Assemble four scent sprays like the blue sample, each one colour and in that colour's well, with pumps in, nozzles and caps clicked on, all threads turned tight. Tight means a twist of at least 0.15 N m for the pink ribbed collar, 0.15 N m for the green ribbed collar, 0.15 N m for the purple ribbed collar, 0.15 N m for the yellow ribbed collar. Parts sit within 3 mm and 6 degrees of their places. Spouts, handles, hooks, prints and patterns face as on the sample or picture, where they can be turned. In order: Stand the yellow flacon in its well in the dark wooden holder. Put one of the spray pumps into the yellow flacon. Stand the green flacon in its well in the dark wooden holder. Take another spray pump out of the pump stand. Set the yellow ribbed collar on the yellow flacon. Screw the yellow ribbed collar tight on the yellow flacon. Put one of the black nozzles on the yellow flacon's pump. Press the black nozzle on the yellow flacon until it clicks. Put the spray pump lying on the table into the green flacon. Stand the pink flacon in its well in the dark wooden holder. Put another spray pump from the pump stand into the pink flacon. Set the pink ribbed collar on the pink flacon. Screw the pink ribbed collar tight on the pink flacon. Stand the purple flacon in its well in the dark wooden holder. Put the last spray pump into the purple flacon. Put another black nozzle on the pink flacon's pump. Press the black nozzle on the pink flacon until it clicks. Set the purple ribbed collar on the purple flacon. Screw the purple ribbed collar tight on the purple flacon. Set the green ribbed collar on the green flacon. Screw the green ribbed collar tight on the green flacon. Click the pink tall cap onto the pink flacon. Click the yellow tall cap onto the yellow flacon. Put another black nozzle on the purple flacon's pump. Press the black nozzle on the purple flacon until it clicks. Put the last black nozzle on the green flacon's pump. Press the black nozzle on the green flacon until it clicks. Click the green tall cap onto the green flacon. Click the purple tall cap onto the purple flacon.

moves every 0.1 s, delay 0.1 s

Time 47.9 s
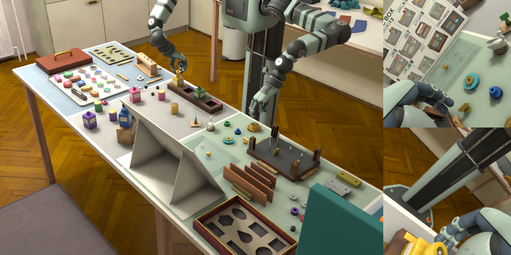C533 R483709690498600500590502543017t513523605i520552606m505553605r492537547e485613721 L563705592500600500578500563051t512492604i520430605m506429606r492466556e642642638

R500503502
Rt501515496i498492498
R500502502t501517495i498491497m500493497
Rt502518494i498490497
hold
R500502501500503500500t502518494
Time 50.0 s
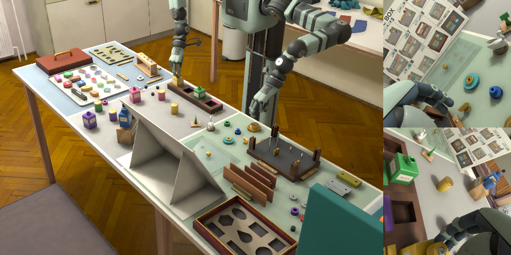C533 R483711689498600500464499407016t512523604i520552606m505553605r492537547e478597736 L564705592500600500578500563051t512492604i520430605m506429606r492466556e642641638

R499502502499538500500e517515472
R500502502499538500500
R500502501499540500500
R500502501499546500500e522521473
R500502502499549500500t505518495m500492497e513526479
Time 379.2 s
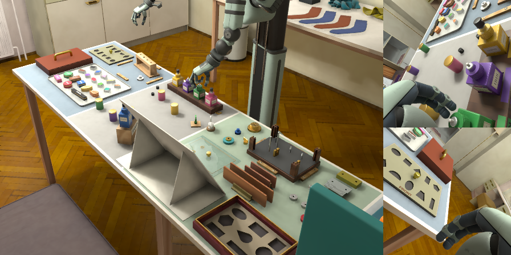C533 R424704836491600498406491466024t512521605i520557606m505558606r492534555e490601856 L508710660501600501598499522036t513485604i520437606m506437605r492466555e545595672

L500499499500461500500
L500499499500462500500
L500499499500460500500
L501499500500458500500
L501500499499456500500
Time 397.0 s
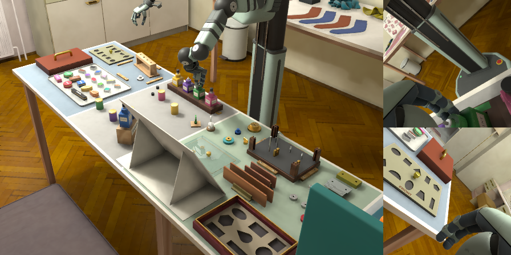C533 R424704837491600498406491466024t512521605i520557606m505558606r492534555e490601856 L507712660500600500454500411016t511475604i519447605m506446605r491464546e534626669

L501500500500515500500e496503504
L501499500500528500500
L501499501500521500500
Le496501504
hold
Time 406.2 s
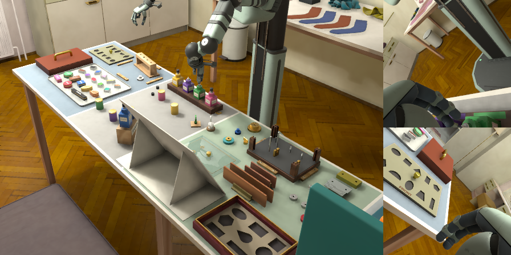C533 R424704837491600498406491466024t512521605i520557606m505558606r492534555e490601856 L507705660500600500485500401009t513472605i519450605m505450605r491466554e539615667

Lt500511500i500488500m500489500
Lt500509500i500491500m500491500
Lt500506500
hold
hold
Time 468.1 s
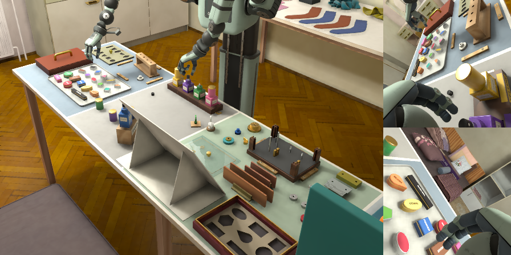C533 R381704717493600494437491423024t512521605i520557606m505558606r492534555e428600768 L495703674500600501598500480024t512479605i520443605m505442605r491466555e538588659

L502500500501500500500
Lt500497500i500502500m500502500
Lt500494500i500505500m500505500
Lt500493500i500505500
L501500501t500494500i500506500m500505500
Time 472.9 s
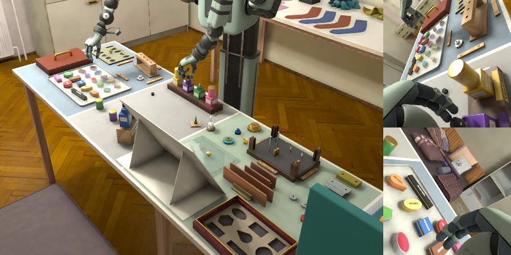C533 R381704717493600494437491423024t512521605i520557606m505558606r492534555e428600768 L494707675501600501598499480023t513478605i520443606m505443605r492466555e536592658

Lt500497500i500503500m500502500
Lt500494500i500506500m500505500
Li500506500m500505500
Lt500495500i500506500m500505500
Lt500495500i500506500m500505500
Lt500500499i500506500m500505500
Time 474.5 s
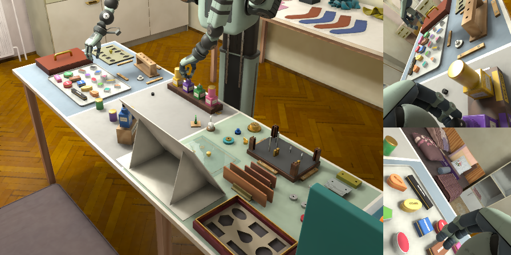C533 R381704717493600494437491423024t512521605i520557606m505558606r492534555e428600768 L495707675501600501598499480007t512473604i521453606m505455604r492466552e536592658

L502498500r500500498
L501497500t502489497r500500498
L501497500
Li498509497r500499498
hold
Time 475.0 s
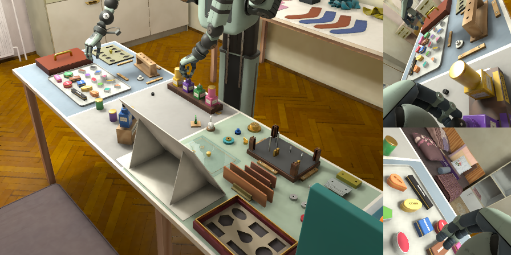C533 R381704717493600494437491423024t512521605i520557606m505558606r492534555e428600768 L495706675501600501598499480006t512473604i521453606m505455604r492466550e536591659

Lt502488496r500499498
Li497510496
Lt502487496r500499499
hold
L501501501t502490497i498508497m500502499
L501502501t501497499i499503499m500501500
Lt500501500i500499500m500499500r500501500
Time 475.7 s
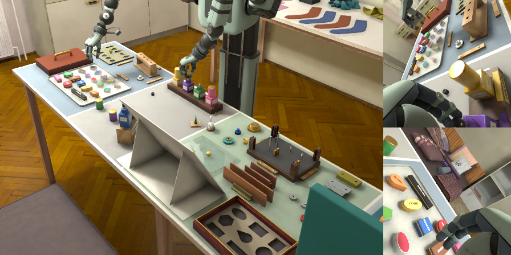C533 R381704717493600494437491423024t512521605i520557606m505558606r492534555e428600768 L495706675501600501598499480006t512473604i521453606m505455604r492464547e536592659

L502500500
L502500500i500499500m500499500
Lt500501500i500499500m500498500
Lt500503500i500497500m500496500
Lt500507500i500492499m500489500r500500503
Lt500507500i499490499m500489500r500501505
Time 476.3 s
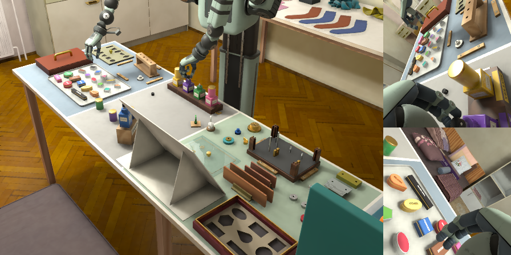C533 R381704717493600494437491423024t512521605i520557606m505558606r492534555e428600768 L495707675501600501598499480011t512475604i521450606m505453604r492465547e536592658

Lt500504500i499493500m500492501r500500506
R502499500 L501499500i499497500r500501505
R507499497500498500500 L501497500t501499500
R514499494500496500500 L502493500t501498500r500500502
R524499489501493500500t500499500i500501500m500501500 L502488500
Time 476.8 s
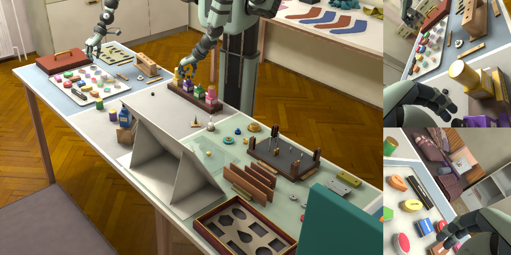C533 R382704716494600494438491422024t512521605i520557606m505558606r492534555e428600767 L494706675501600501598499480027t512481604i520441606m505442605r492466554e536592659

R533499483501490499500 L503484498t500499500
R542500478501487499500 L508483492500499500500
R548501475501485499500 L514484484500497500500
R550501474501485499500 L521488475500495500500
R550500474501485499500e502497482 L527492466500494500500
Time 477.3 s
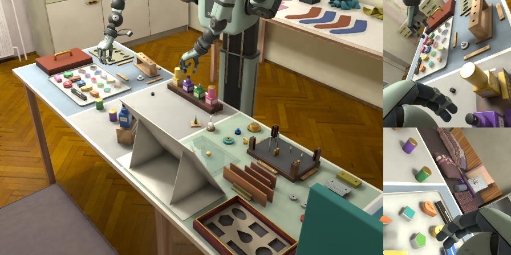C533 R400704706496600495455494411026t512520605i520558606m505559606r492534555e429597762 L498699671501600501598499482025t513480604i520441606m505442605r492466555e543585660

R550500474502484499500e502498480 L532495461500494500500
R550501474502484499500 L534496460500493500500
R549504475502485499500 L537498462500492500500
R548507475501485500500 L540499465500493500500
R546512476501486500500 L542501468500493500500
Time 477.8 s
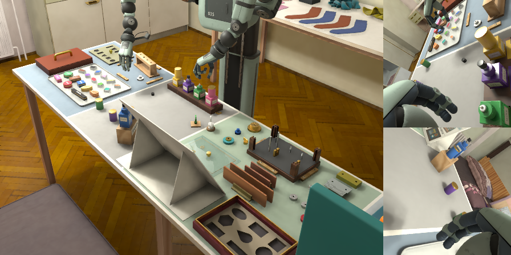C533 R428706692499600497483497402026t512520605i520558606m505559606r492534555e431595749 L514696650501600501600499495025t513480604i520441606m505442605r492466555e561583649

R544518478501487499500 L543502470499492500500
R539523480501488499500 L544504470499492500500
R532524483501490500500 L543506469500493499500
R523520488500493500500 L541506467500493499500
R516514493500495500500 L540506467500492500500
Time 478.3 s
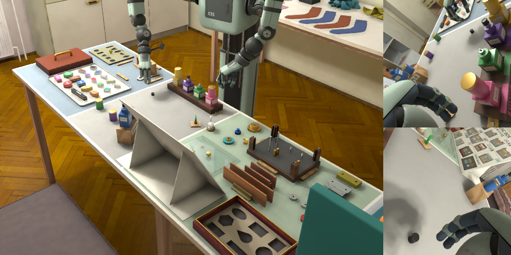C533 R450716680500600500507500400026t512520605i520558606m505559606r492534555e433604729 L537698632500600501600500509025t513480604i520441606m505442605r492466555e582585643

R507507498 L539506466500492500500
R502502501 L538506465500492500500
R500499501 L538507465500493500500
L537507466500493499500
L533506469499493499500
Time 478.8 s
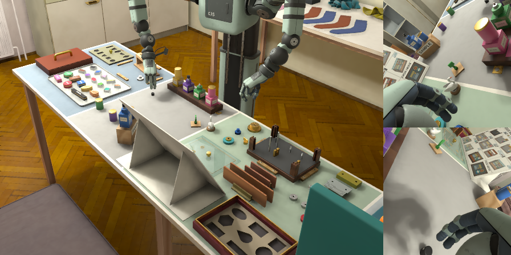C533 R454720678500600500511500401026t512520605i520558606m505559606r492534555e434608725 L559701613500600501597500523025t513480604i520441606m505442605r492466555e596591640

L528505474499494500500
L520503482500496500500
L512502490500497500500
L505501496
hold
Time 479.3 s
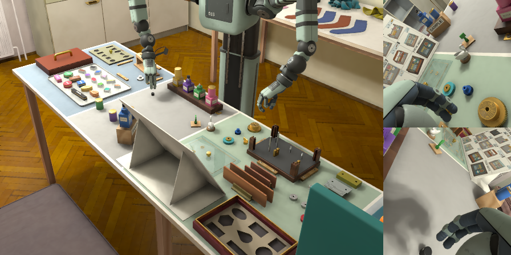C533 R454720678500600500511500401026t512520605i520558606m505559606r492534555e434608725 L572704600500600502595499532025t513480604i520441606m505442605r492466555e603597638

L500498501
hold
hold
hold
R499500502 L498499502
hold
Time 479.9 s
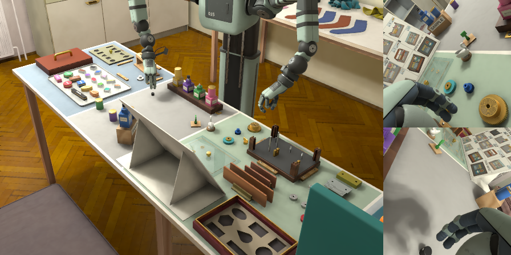C533 R454720678500600500511500401026t512520605i520558606m505559606r492534555e434608725 L573704599500600501594499533025t513480604i520441606m505442605r492466555e603597638

L499499502
hold
hold
R500504499
R500509496
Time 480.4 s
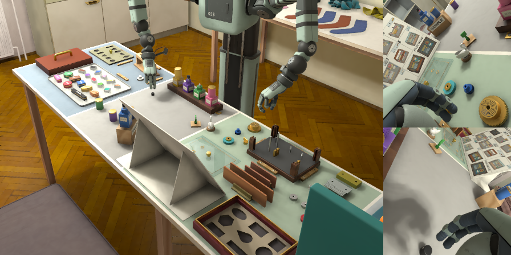C533 R454720678500600500511500401026t512520605i520558606m505559606r492534555e434608725 L572704599500600501594499533025t513480604i520441606m505442605r492466555e603597638

R500515494500499499500
R500518495t500504500i500497500m500497500
R500516497t500507500i500493500m500494500
R500511499
Rt500506499i500493499m500494499
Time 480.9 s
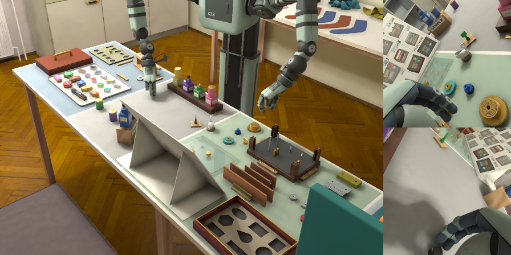C533 R454729675501600500512500401018t512524605i520554606m505555606r492534555e434615721 L572704599500600501594499533025t513480604i520441606m505442605r492466555e603597638

Rt500506499i500493499m500494499
Rt500506500i500494500m500494500
R500500501t500499500i499500500m500495500
Rt501503499i499499499m500499499
Rt501508497i499497498m500499498r500500498
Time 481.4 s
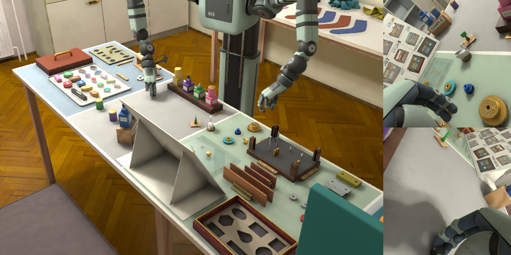C533 R454729675500600500512500401009t512527605i520549606m505549606r492534555e434616721 L572704599500600501594499533025t513480604i520441606m505442605r492466555e603597638

Rt501508498i500498499m500500499
Ri500496499m500498499r500500497
Ri499496499m500497499
Rr500500498
R500499501
R500494501t500507498r500500498
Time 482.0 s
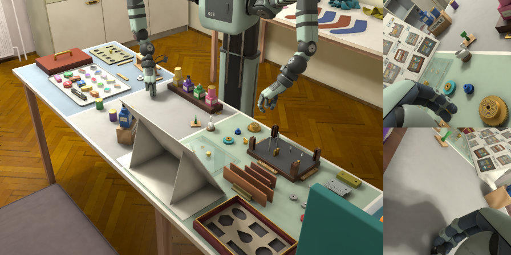C533 R454729675500600500512500401008t512529605i520549605m505550605r492534552e434617721 L572704599500600501594499533025t513480604i520441606m505442605r492466555e603597638

R501488501r500501498
R505478500500499500500
R511471498500498500500t501507498r500501499
R520467496500496500500
R527466494500495500500
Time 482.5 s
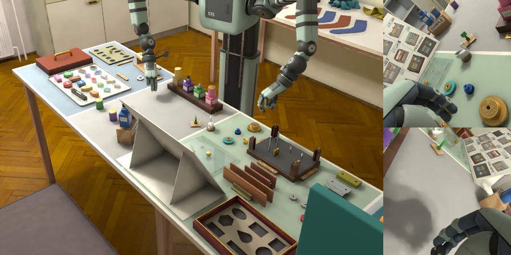C533 R456721674500600500513500401008t512529605i520549605m505550605r492535550e436608722 L572704599500600501594499533025t513480604i520441606m505442605r492466555e603597638

R534469492501493500500
R540474491501492500500
R543480490501491500500e524484487
R545484489501491500500e526488485
R546487489501491500500e529490482
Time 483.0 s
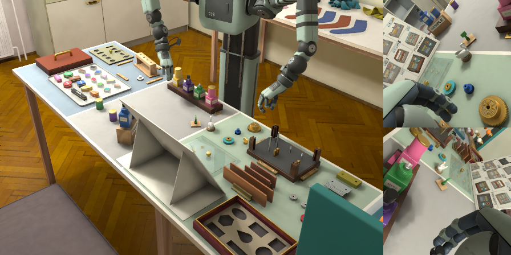C533 R475705669500600501527501404008t512529604i520548605m505550605r492535549e448594718 L572704599500600501594499533025t513480604i520441606m505442605r492466555e603597638

R546489489500490500500e531492481
R545492489500490500500e530495482
R543495490501491499500
R534498492500493499500
R525502495500495500500
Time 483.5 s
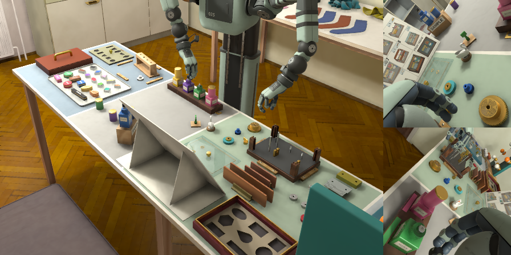C533 R500700662500600503543503410007t512529604i520548605m505550605r492535549e464590708 L572704599500600501594499533025t513480604i520441606m505442605r492466555e603597639

R514505498
R506505500500499500500
R502503501
hold
hold
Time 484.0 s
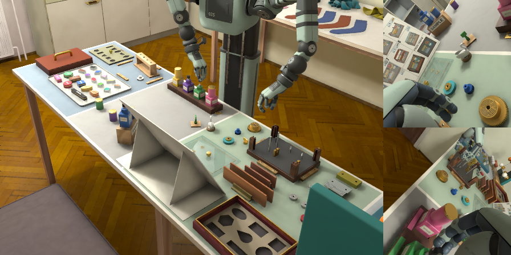C533 R508702660499600503548503412007t512529604i520548605m505550605r492535549e469592704 L572704599500600501594499533025t513480604i520441606m505442605r492466555e603597639

R499499501
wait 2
R499500500t501509497i499496499m500495498r500500499
R499500499501499500500t501510497r500501498
R499502499502498500500i499495499m500494498
R499503499
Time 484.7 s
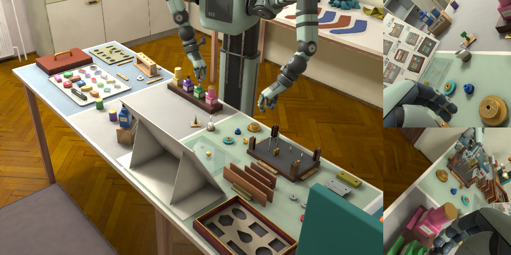C533 R508703660499600504548504413007t512530604i520548605m505550605r492536548e469593704 L572704599500600501594499533025t513480604i520441606m505442605r492466555e603597639

R499505500501499500500
R499506501
R499506502t501505499i500497499r500500499
R499507502
L499499501
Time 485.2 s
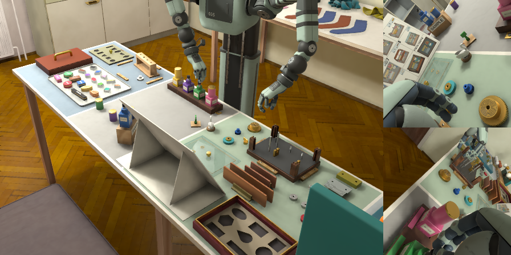C533 R507704659500600505550505413000t513538602i519545605m505544603r492536547e469594703 L572704600500600501595500533025t513480604i520441606m505442605r492466555e603597639

hold
Rm500499500
Ri499496498
hold
R498505502
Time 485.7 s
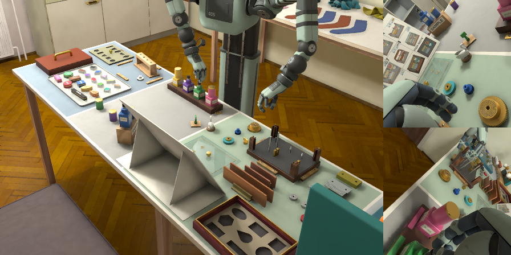C533 R508704659500600505550505413000t514538602i520544605m505544603r492536547e469594703 L572704600500600501594500533025t513480604i520441606m505442605r492466555e603597639

R499504502
R499501502
R499499502t500503499
R500497502499500500500
R500497502
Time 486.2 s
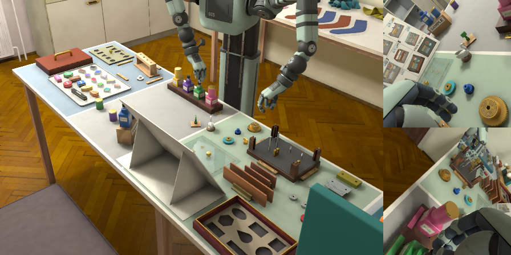C533 R507704659499600506550505413000t514538602i520544604m505544603r492536547e469594703 L572704599500600501594499533025t513480604i520441606m505442605r492466555e603597639

R500497502
Rt499497502i500499501m500500502r500498509
Rt499499502i500498501m500498502
Rm500497501
R500500501t500502499i499497499m500499499
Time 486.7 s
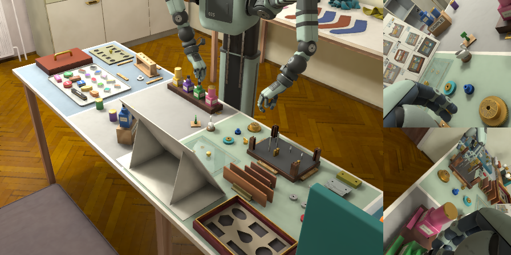C533 R507703659499600505550504413000t513536604i520544606m505544605r492534553e469593703 L572704600500600501594499533025t513480604i520441606m505442605r492466555e603597639

Rt500505499i499496499m500498499r500500499
Rm500498499r500500497
hold
Rt500504499r500500498
Rt500503499i500498499
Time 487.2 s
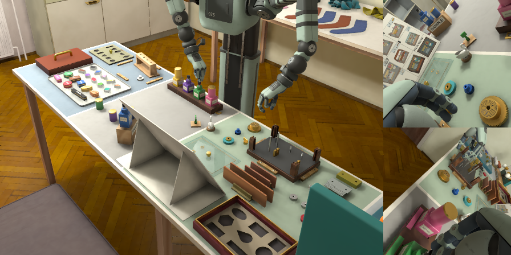C533 R507703659499600505550504413000t513536605i520543606m505543605r492534553e469593703 L572704599500600501594499533025t513480604i520441606m505442605r492466555e603597639

Rr500500501
hold
Rt500504498i499498499m500497499
Ri499497499
Rt500505499r500500499
Rt500505499
Rr500500498
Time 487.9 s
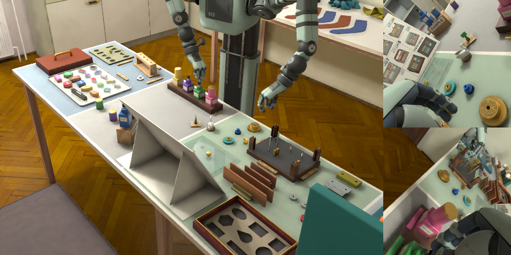C533 R507703659499600505550504413000t513536604i520542605m506543605r492534553e469593703 L572704599500600501594499533025t513480604i520441606m505442605r492466555e603597639

Rt500503499i499498499m499498499r500500499
Rt500502499i499499499m499499499
Rt500496500i500505501m500505500r500500502
Rt500488500i500511501m500512500r500500503
Rt500486500i501513500m500514500r500500504
Ri500510499
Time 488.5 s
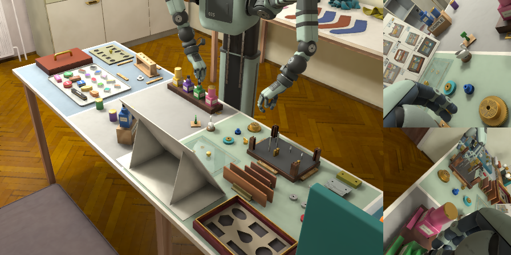C533 R507703659499600505550504413002t513533605i520547606m505547605r492534553e469593703 L572704599500600501594499533025t513480604i520441606m505442605r492466555e603597639

hold
hold
hold
R499499502499500500500t500499500
R496498503497500499500
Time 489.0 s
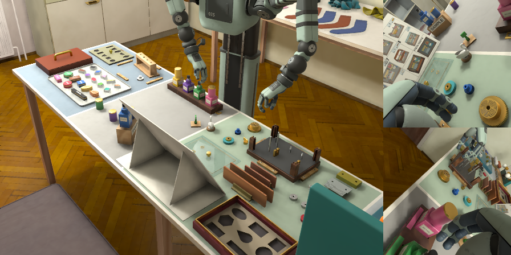C533 R507703659499600505550504413023t513522605i520557605m505558605r492534556e469593703 L572704599500600501594499533025t513480604i520441606m505442605r492466555e603597639

R495498503496500499500
hold
hold
hold
R501499501
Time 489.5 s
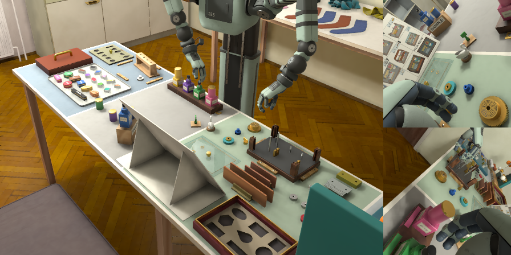C533 R506703659500600501550501413023t513521605i520557605m505558605r492534556e467593704 L572704599500600501595499533025t513480604i520441606m505442605r492466555e603597639

R501499501t500502500i500499500m500498500
R500499501499500499500t500506500i500496500m500495500
hold
R500500502500500500500t500505500i500496500m500495500
Rt500505500i500495500m500495500
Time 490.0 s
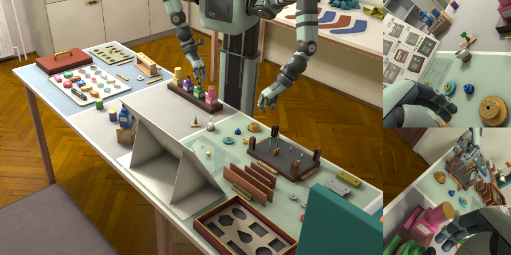C533 R506703659501600500550500413014t513526605i520553605m505553605r492534556e466594704 L572704600500600501594499533025t513480604i520441606m505442605r492466555e603597639

Rt500505500m500495500
Rt500505500i500495500m500495500
Rt500505500i500495500m500495500
Rt500505500i499495500m500495500
Rt500505500i499495500m500495500
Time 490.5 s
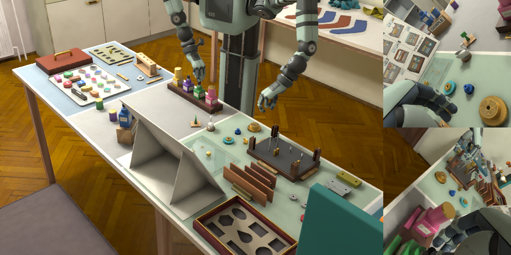C533 R507703659501600501550500413001t513533605i520547605m505546606r492534556e467594704 L572704599500600501594499533025t513480604i520441606m505442605r492466555e603597639

Rt500503499i499498499m500498499r500500499
R500502501t500509497i499496499m500496498r500500498
R500505501i499496499m500496498r500500497
R499508502t500505498i500497499m500497499
R499511502t500506498i499496499m500496499r500500498
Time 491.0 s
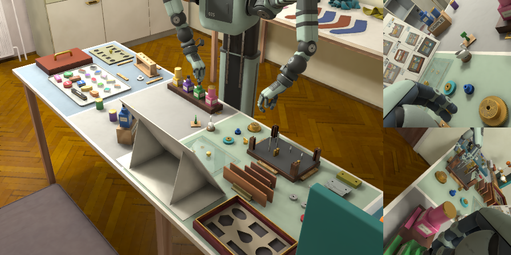C533 R507704659501600500550500413000t513537604i520544606m505543605r492534554e467594704 L572704600500600501595499533025t513480604i520441606m505442605r492466555e603597639

R499514502t501512495i499494497m499494497r500500498
R499515502t501516494i498492497m499493497r500500498
R498513501t502517493r500500498
Rr500500498
Rr500500498
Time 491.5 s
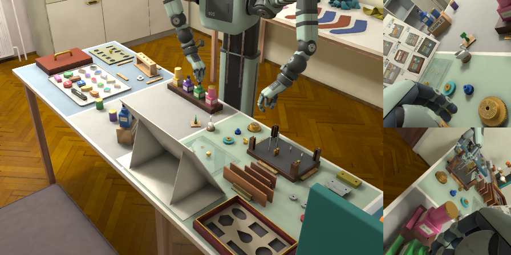C533 R507704659501600500550499413000t513536605i520541605m505539604r492534551e466596703 L572704600500600501595500533025t513480604i520441606m505442605r492466555e603597638

hold
Rr500501498
hold
hold
R498515501
